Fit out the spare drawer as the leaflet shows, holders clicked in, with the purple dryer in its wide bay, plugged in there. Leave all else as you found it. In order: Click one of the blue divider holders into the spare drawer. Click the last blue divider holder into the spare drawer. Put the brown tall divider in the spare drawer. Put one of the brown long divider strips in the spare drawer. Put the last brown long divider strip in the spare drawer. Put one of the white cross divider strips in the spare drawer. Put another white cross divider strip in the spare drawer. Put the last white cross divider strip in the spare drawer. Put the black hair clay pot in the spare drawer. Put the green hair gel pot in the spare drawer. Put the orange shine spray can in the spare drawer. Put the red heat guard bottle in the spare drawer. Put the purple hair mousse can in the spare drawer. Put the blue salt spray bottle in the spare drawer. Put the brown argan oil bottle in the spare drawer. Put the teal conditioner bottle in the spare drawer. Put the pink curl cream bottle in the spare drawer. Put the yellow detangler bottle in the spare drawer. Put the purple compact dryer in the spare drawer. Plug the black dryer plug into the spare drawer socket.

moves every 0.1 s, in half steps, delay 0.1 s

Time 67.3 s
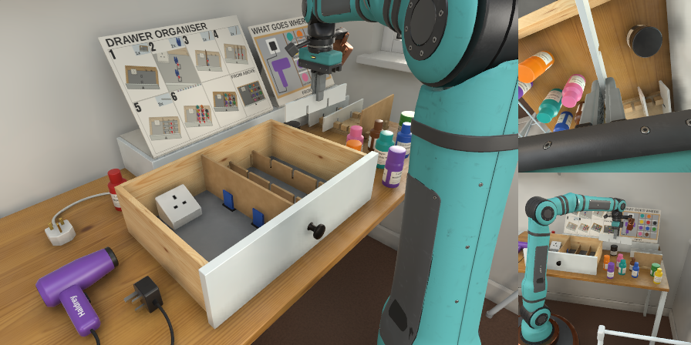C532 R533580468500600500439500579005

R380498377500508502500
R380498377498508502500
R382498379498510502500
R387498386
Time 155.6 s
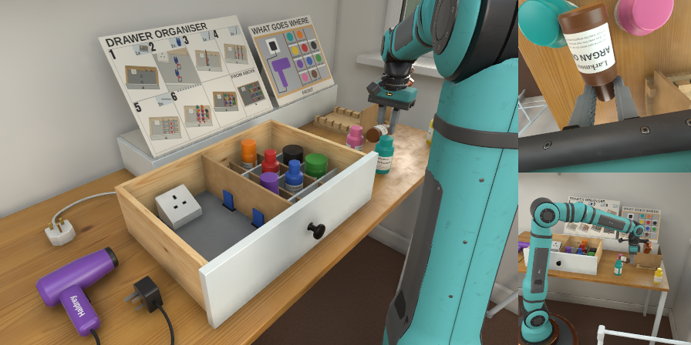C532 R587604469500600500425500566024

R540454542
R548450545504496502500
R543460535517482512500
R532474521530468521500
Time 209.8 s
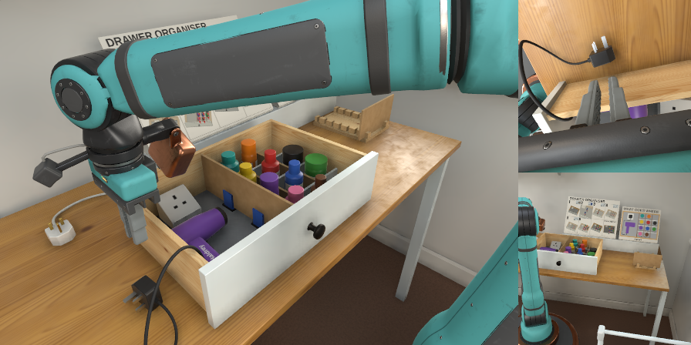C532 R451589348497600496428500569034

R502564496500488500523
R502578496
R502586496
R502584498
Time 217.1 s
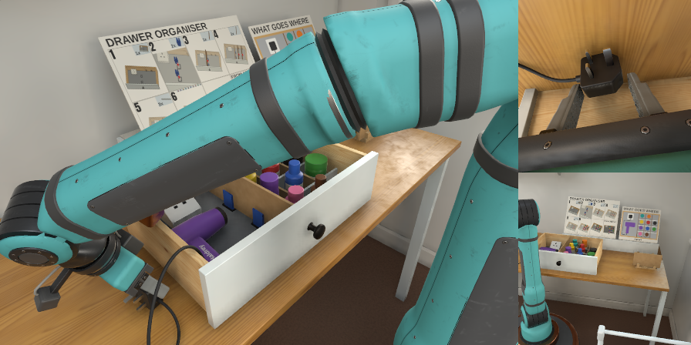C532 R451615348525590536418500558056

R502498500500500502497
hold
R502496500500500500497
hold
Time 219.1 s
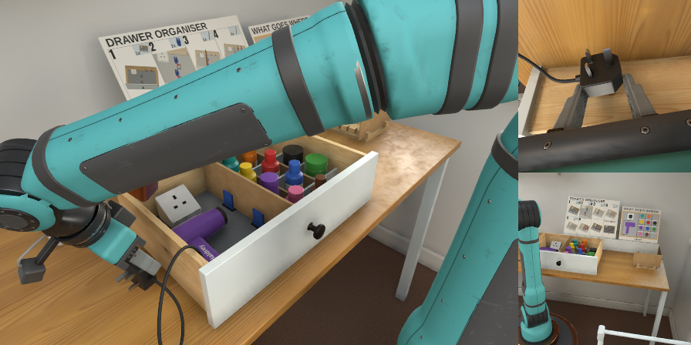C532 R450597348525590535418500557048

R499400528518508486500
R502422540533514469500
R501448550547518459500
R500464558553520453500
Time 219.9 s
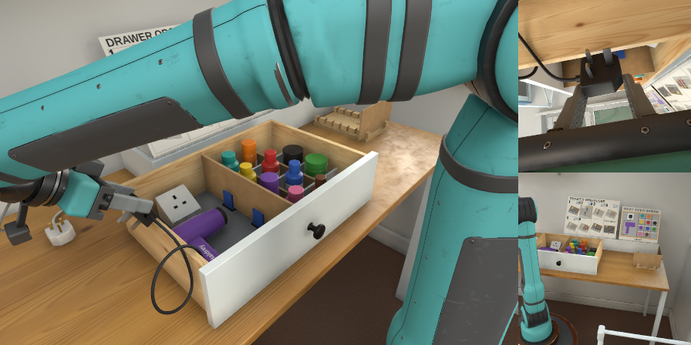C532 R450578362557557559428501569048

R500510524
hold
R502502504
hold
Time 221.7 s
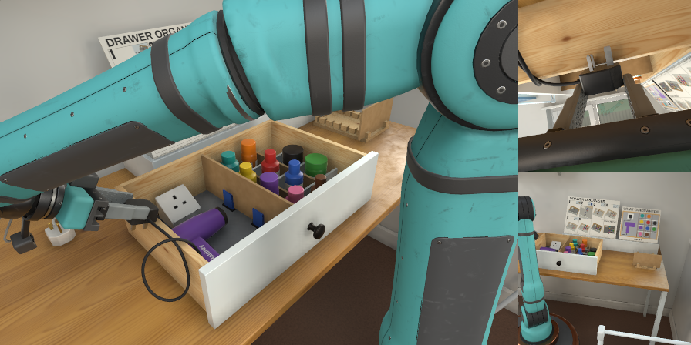C532 R446585363555563554430500571048

R499506494464500536500
R500502496464500538500
R500500498462500538500
R500500498462500538500
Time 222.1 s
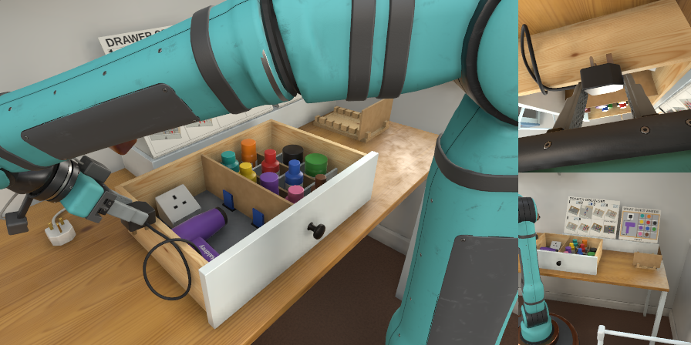C532 R446587363541582540430500571048

R500500498462500538500
R502502498464500538500
R502502498464500538500
R502500498464500536500
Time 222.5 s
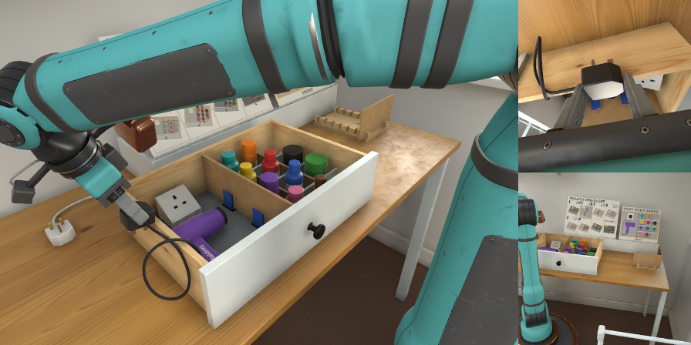C532 R445587362523595522430500571048

R500500498468500533500
R500500500477500524500
R502500500488500515500
hold
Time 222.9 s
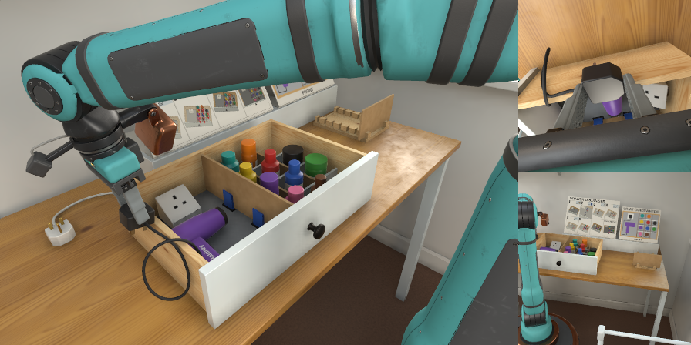C532 R445587362507600506430501571048

R502502498
hold
hold
R502480500500500500490
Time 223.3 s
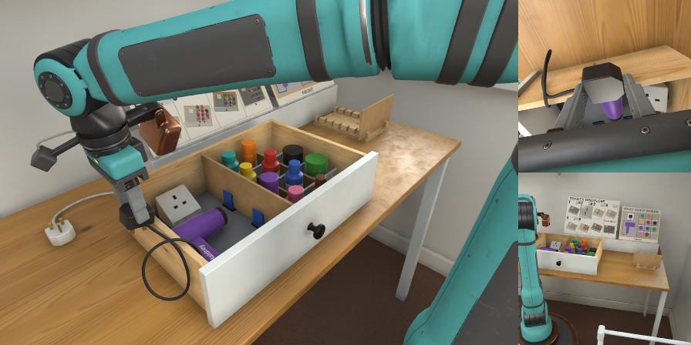C532 R445587362505600505430500571048

R504454504502500500490
R508414521510500503490
R514384542517502506500
R519366568527504509500
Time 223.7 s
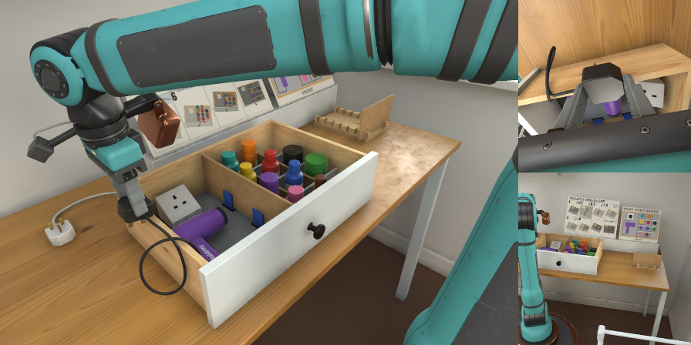C532 R446579364504600507430498571047

R523360587535504512500
R526360599541506514500
R528358603543506514500
R527358605543506514500
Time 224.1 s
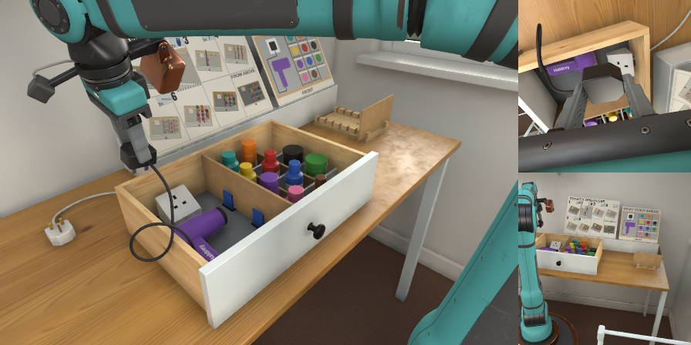C532 R449558377498597525432481571047

R529358604545504515500
R529368604545504517500
R530392596543504516500
R526468563533504513500
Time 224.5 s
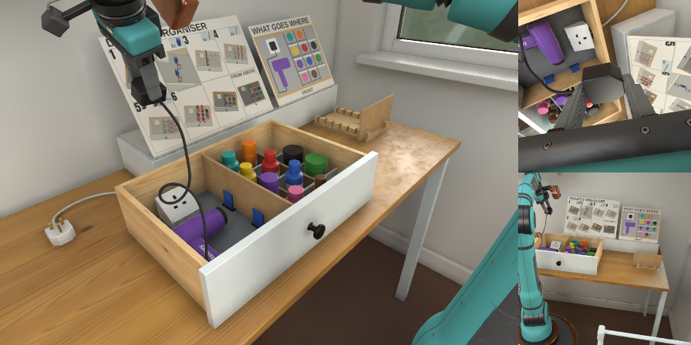C532 R453537394492589546436460566047

R521552526
R517618496
R514650481504500500500
R515662475
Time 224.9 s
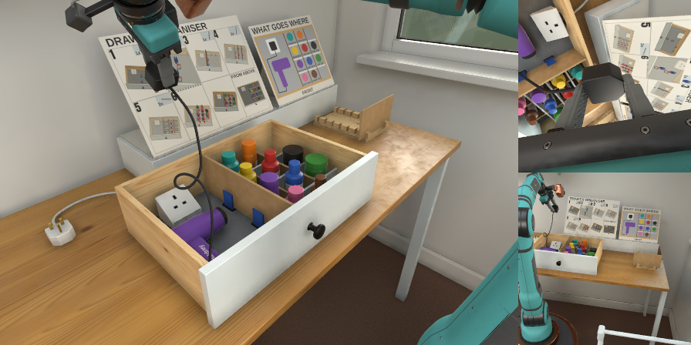C532 R456544399489582556439450562047

R515662473
R515656473
R513646473
R513634475
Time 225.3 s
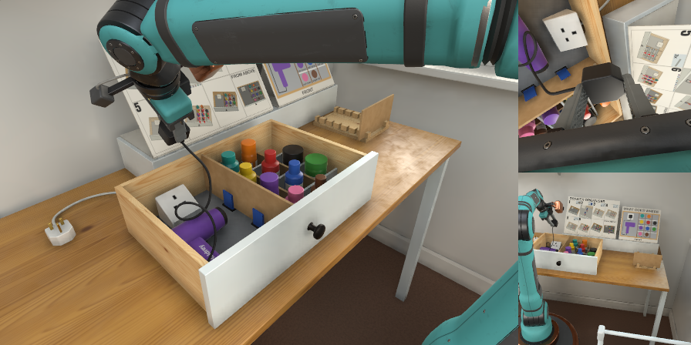C532 R458570395489582556439450561047

R510622477
R503600486
R496578496
R494548499
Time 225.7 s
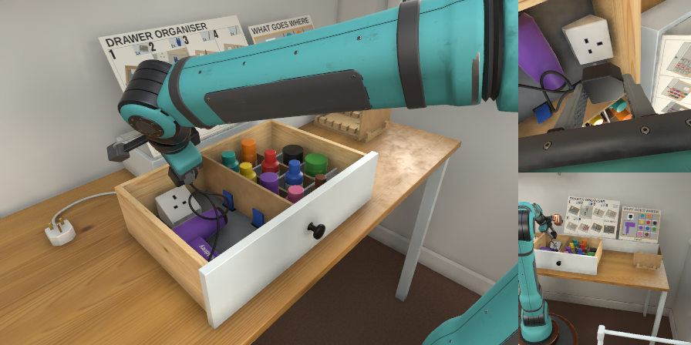C532 R459589393489582556439450562047

hold
hold
hold
hold
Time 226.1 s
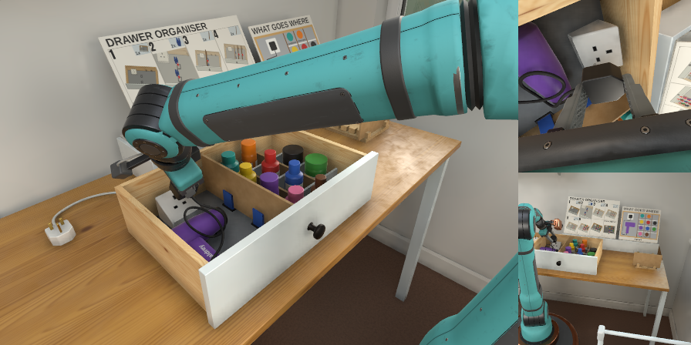C532 R458593393489582556439450562047

R495510506
R491524511498498502500
R486536515
R484540516498498504500
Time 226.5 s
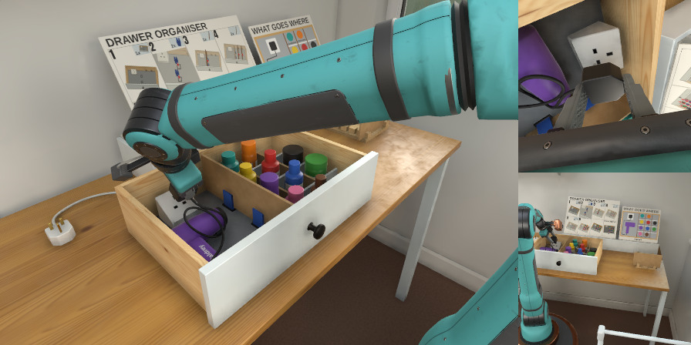C532 R457596394488583555439451562047

R487534513498498502500
R491526511
R493518507
R496512504
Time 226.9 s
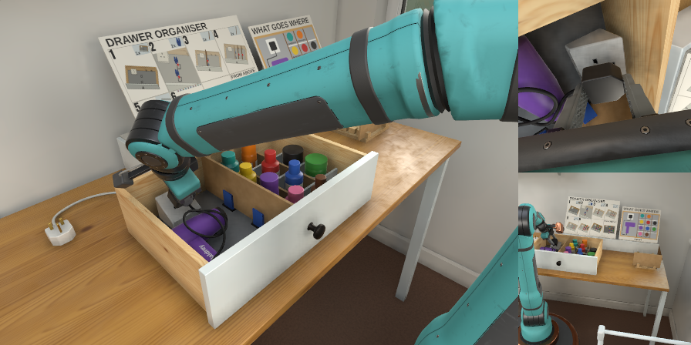C532 R455601396487583554438451562047

hold
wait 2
R502500500
hold
hold
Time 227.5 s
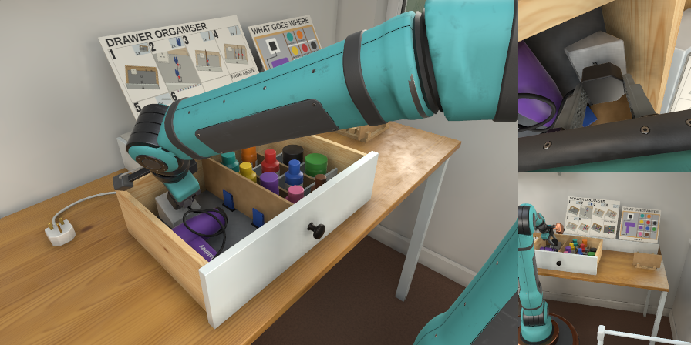C532 R455602397487583554438451561047

R500504502
R496510504
R493516507
R493518507
R493520507
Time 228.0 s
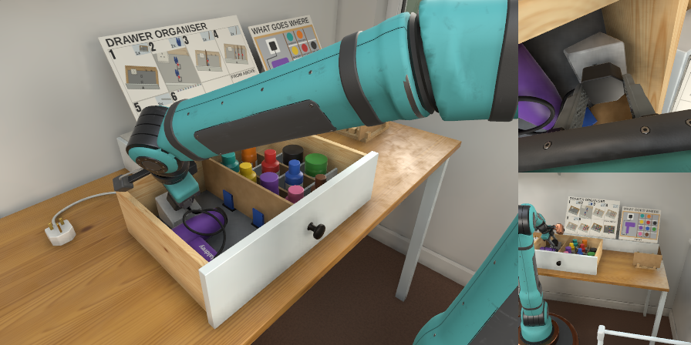C532 R454604397487583554438451561047

R493520507
R493520509
R493522509
R493520507
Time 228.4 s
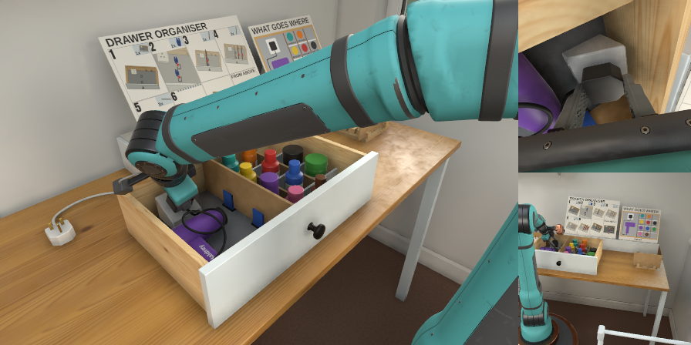C532 R453606398487583554438451561047

R495514506
R498510504
R500504502
R502498500
R504494498
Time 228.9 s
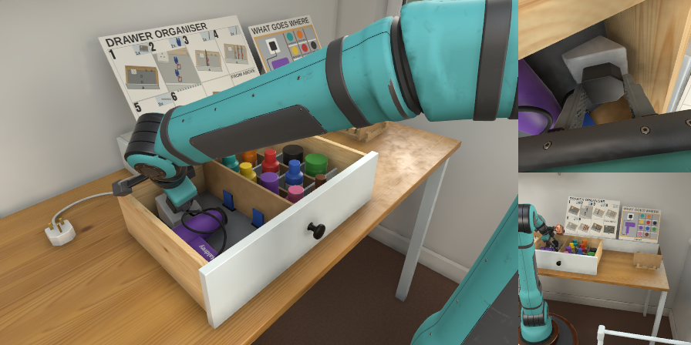C532 R453606398488583554438451561047

hold
R504492498500500502500
hold
hold
R502496498500500502510
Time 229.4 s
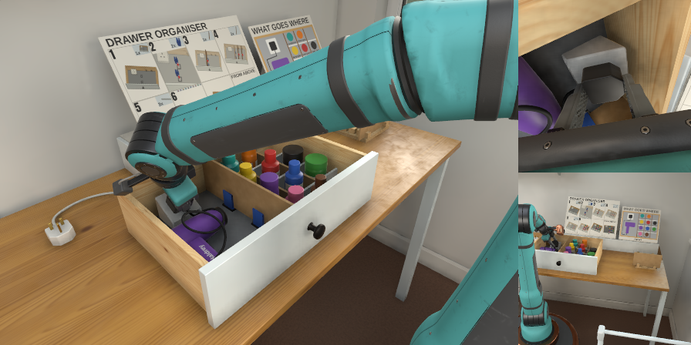C532 R453606398487583554438451561047

R502498500500500502509
hold
R500498498
R503482488
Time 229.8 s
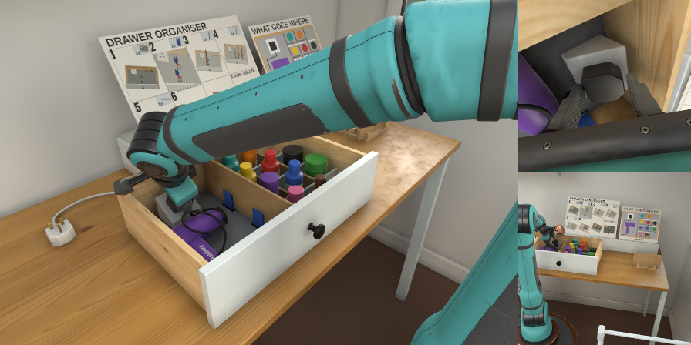C532 R453606398487583554439450561056

R506464477
R512440463
R517422453498500498510
R525404448483500494500
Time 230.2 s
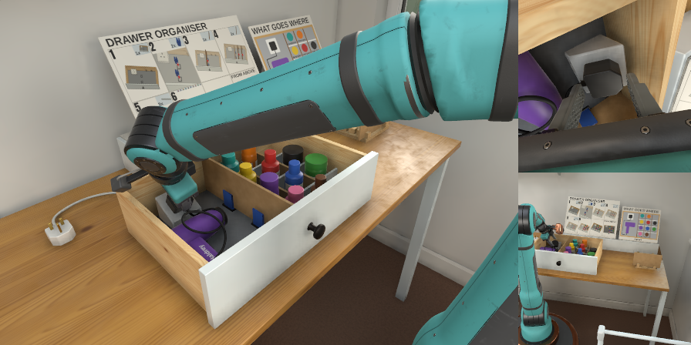C532 R454600395487583554439450561056

R534388445465500490521
R538376442447500486500
R542368440439500486509
R544366440437500485500
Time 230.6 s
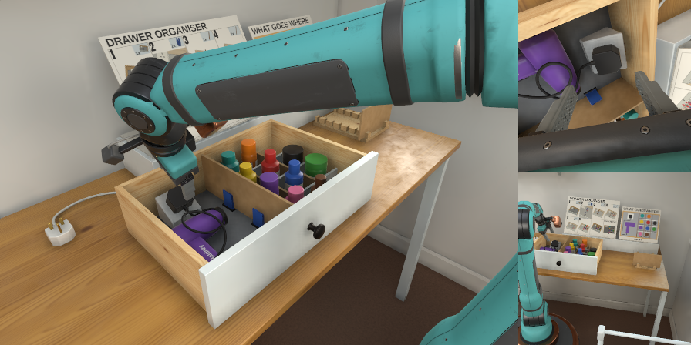C532 R459583386491592538437465569086

R542370444439498486504
R535390453449498487500
R526416464461498490500
R517448476475500493500
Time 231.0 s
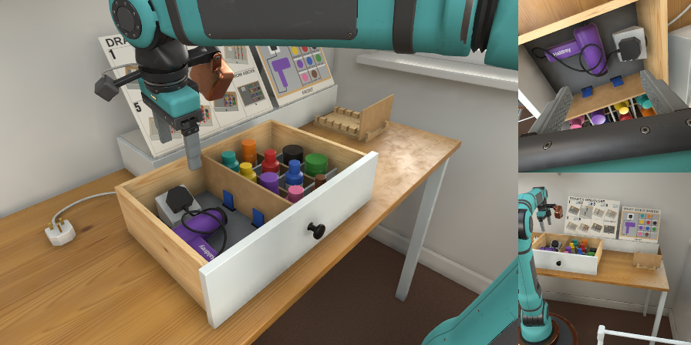C532 R465565378498600509435492576090

hold
hold
hold
hold
